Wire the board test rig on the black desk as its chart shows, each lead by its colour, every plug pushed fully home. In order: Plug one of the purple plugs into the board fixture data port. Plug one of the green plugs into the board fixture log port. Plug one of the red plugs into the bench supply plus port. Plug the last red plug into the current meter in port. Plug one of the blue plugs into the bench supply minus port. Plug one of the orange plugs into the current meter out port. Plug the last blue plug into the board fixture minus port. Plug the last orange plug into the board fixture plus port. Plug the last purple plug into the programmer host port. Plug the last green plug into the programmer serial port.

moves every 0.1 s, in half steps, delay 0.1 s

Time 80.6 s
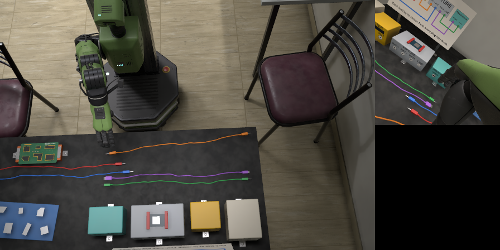C568 R425807367500600500507500400096t515488623i521606624m504606625r487607622e399810437

hold
Rm500498500
Ri498500500m500481499r500489501
Ri496500500m500456485r500458494
Ri495500500m502445462r502437467
Rm502460457r503451448
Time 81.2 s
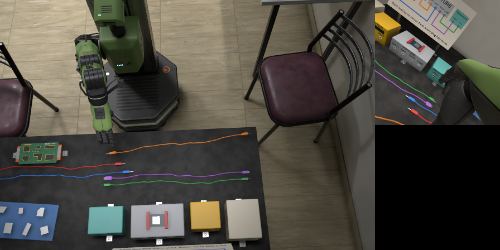C568 R425807367500600500507500400080t515488623i517606624m504560608r488561612e399810437

Ri498500500m502484470r502479458
Rr501497480
Rm500499494r500499493
Rm500500496r500500495
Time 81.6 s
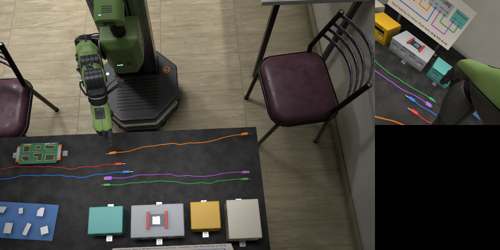C568 R425807367500600500507500400072t515488623i515605624m506544578r490539569e399810437

R500498500m500500497
R500494500e500494500
R500486500e500486500
R500478500e500478500
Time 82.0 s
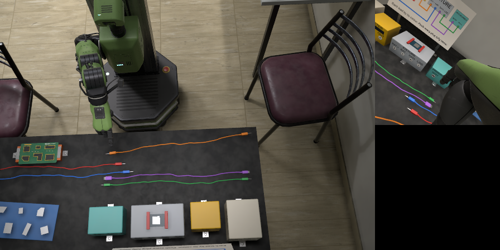C568 R425806367500600500507500400072t515488623i515606624m506544575r490540566e399810437

R500472500e500472500
R500466500e500466500
R500460500e500460500
R502454499e500454503
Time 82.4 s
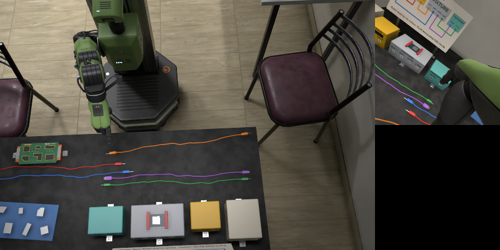C568 R425800367500600500507500400072t515488623i515606624m506544575r490540566e399804437

R502448499e500448507
R502442499e500444510
R500442500e499446508
R500446500e501450504
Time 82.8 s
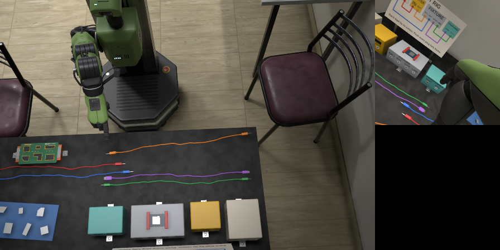C568 R425789368500600499507499400072t515488623i515606624m506544575r490540566e399794438

R500452497e500454500
R502452496e500454500
R500452497e500454500
R502452499e500454500
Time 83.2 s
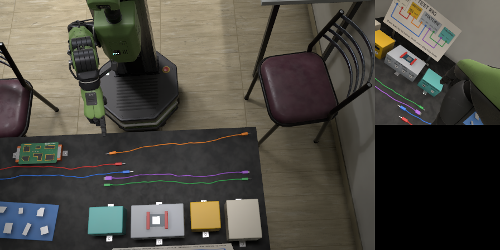C568 R425779367500600499507499400072t515488623i515606624m506544575r490540566e399783438

R502450499e500452503
R502448499e500450503
R502450499e500454500
R500452497e500454500
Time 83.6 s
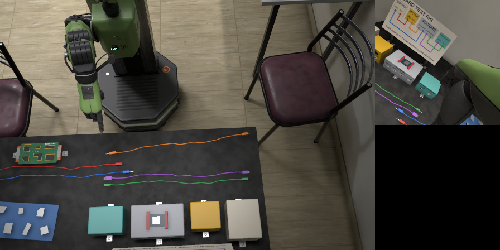C568 R425768368500600499507499400072t515488623i515606624m506544575r490540566e399773438

R500452497e500454500
R502448499e500452503
R502448499e500452503
R502452499e500454500
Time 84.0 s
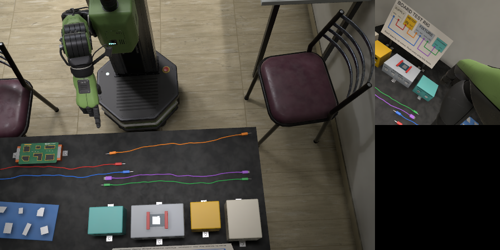C568 R425759368500600499507499400072t515488623i515606624m506544575r490540566e399763438

R500452497e500454500
R500450497e500452500
R502448499e500452503
R502450499e500452503
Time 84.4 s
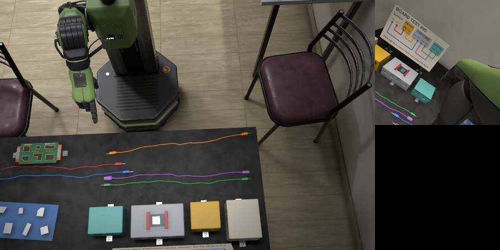C568 R425749367500600499507499400072t515488623i515606624m506544575r490540566e399753438

R502450499e500454500
R500450497e500454500
R500452497e500454500
R502450499e500452503
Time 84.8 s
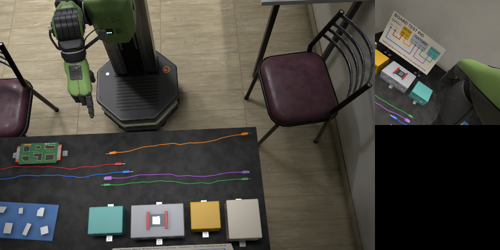C568 R425739367500600499507499400072t515488623i515606624m506544575r490540566e399743438

R502450499e500454500
R502450499e500454500
R500452497e500454500
R499450498e500452503
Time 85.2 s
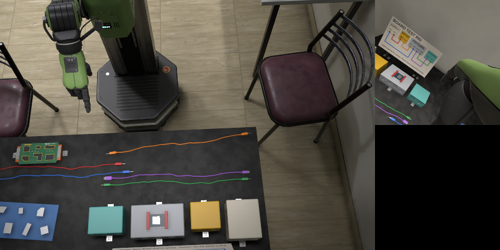C568 R425728367500600499507499400072t515488623i515606624m506544575r490540566e399731438

R500448500e500452503
R502450499e500454500
R502452499e500454500
R502452499e500454500
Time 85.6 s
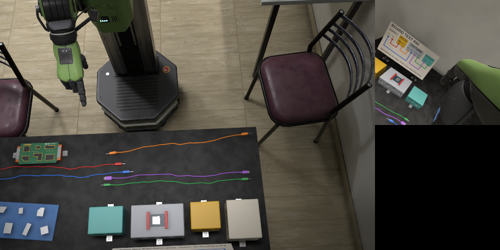C568 R425719368500600499507499400072t515488623i515606624m506544575r490540566e399723438

R502454499e500456497
R502460499e500462493
R500468497e501470492
R499476498e499476496
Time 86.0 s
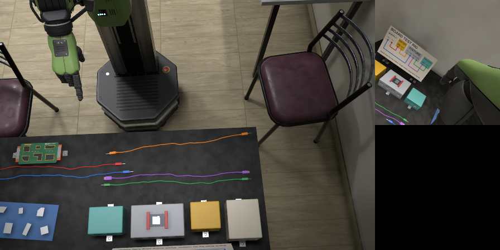C568 R426710367500600500507500400072t515488623i515606624m506544575r490540566e399714437

R498482501e500484500
R500488503e500490500
hold
hold
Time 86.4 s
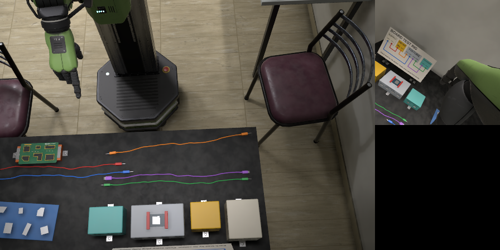C568 R425707367500600500507500400072t515488623i515606624m506544575r490540566e399710437

hold
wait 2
B500500503
B501500509
B501500518
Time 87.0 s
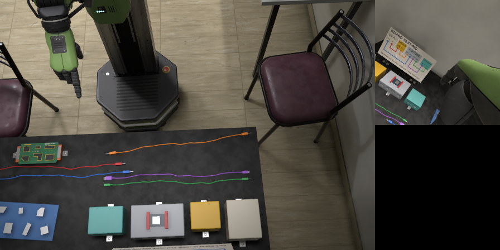C568 R426707367500600500507500400072t515488623i515606624m506544575r490540566e399710437

B502500527
B502500535
R503500500 B503500543
R503500500 B503500550
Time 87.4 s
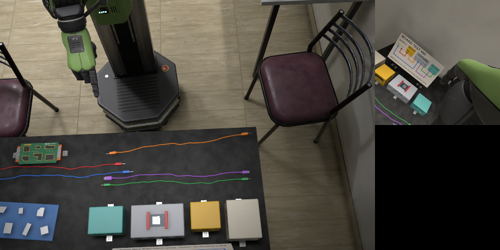C568 R438707368500600500516500401072t515488623i515606624m506544575r490540566e405710435

B503500557
R503500500 B504500564
B504500569
B505500574
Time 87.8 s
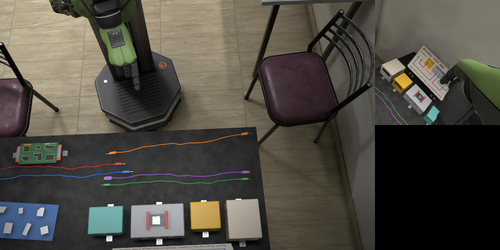C568 R464707373500600500532500405072t515488623i515606624m506544575r490540566e418710433

R501500502 B505500578
B505500582
B505500585
R501500502 B505500586
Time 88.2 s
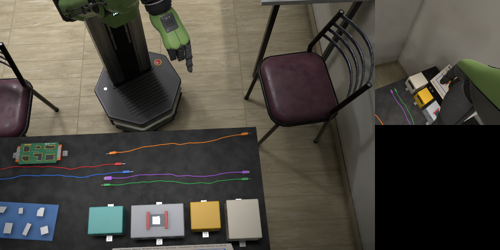C568 R495707386500600500553500415072t515488623i515606624m506544575r490540566e437710434

B506500587
B506500587
B506500587
B505500584
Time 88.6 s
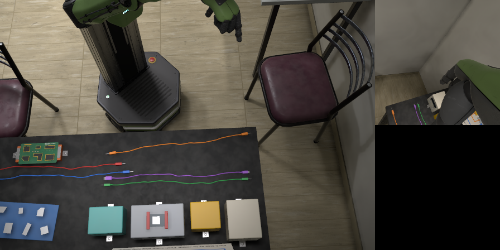C568 R526707408500600500572500431072t515488623i515606624m506544575r490540566e457710440

B505500581
B505500577
B505500574
B504500568
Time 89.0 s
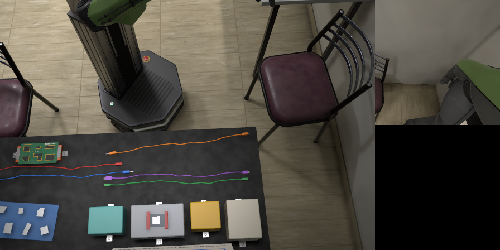C568 R548707435500600500586500449072t515488623i515606624m506544575r490540566e474710451

B504500562
B504500555
R499498498 B503500548
B503500541
